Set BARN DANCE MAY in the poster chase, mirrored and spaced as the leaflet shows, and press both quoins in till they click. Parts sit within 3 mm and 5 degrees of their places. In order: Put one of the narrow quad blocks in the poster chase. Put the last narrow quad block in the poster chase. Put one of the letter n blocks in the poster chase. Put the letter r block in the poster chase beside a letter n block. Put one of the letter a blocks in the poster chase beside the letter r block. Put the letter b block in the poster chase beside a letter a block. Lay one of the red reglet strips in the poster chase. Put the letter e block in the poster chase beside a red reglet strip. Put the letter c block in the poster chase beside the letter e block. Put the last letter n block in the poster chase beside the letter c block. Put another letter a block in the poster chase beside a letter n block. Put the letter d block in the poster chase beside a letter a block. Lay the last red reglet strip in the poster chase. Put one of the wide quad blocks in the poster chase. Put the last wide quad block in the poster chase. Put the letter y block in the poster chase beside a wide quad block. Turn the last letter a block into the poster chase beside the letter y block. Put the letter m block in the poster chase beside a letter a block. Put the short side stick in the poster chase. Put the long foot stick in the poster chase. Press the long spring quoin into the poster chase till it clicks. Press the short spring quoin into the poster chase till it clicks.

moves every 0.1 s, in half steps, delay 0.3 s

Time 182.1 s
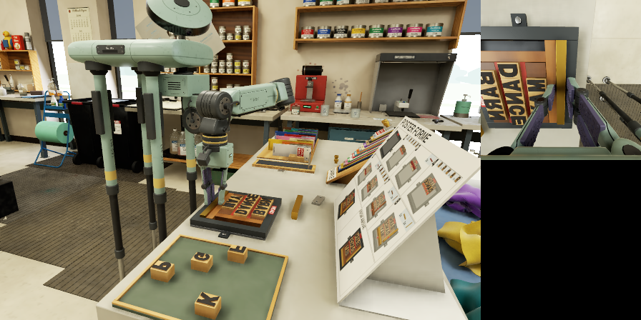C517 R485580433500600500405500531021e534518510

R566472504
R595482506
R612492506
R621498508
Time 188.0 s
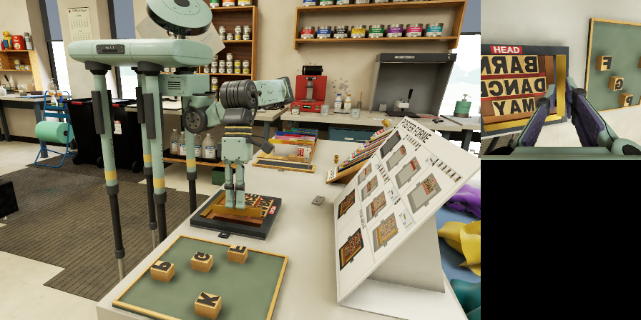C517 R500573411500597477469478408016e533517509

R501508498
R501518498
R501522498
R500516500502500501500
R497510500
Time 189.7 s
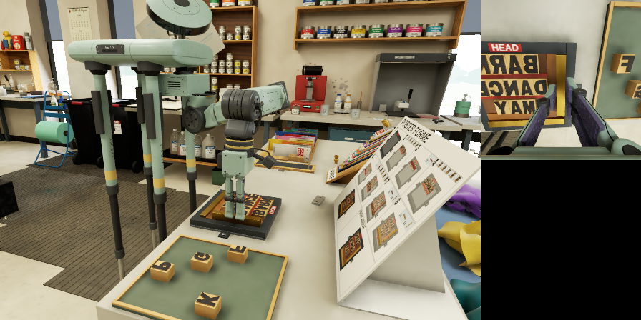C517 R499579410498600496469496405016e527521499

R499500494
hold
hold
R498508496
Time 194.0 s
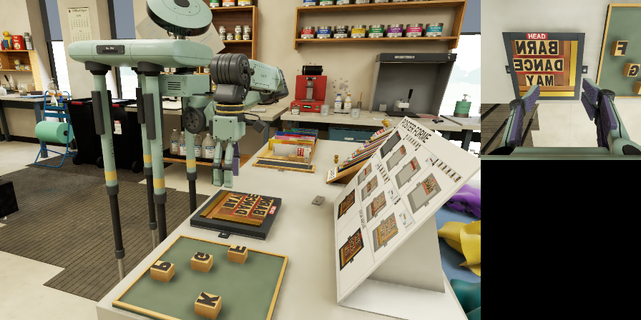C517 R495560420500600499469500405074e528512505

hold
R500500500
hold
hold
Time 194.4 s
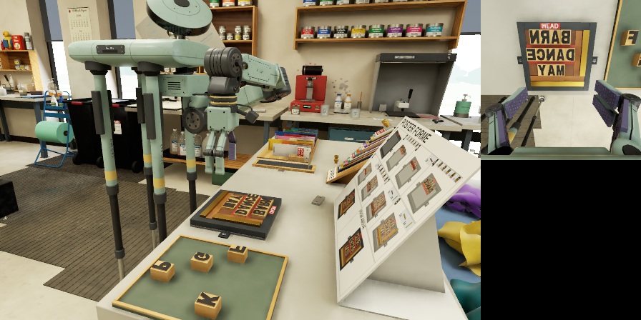C517 R491557429501600500469500405113e530510509

hold
hold
hold
hold
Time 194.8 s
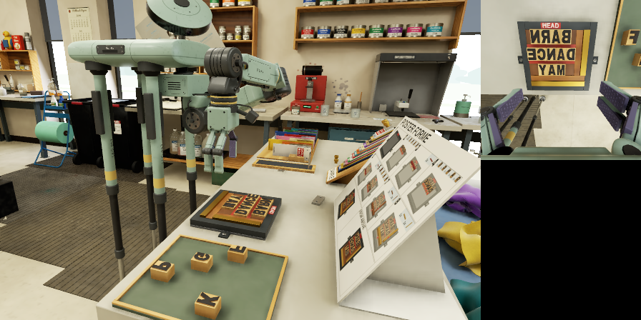C517 R491557429500600500469500405120e530510509

hold
hold
hold
hold
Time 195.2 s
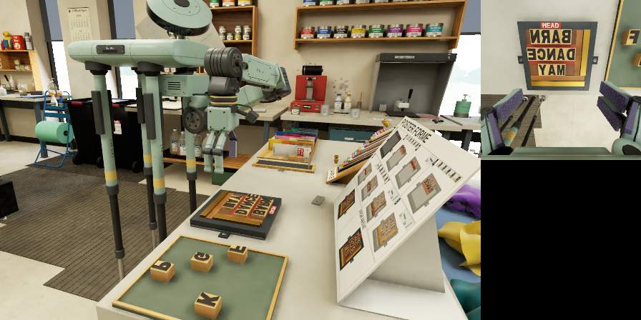C517 R491557429500600500469500405120e530510509

hold
hold
hold
hold
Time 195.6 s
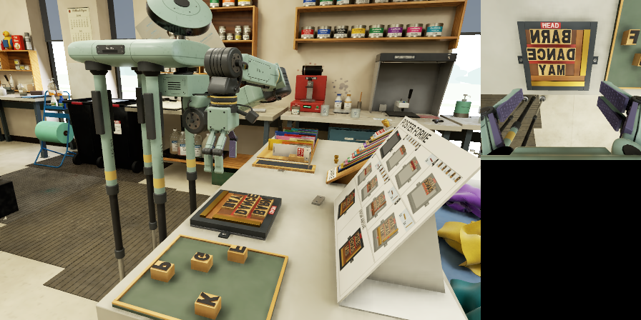C517 R491557429500600500469500405120e530510509

done
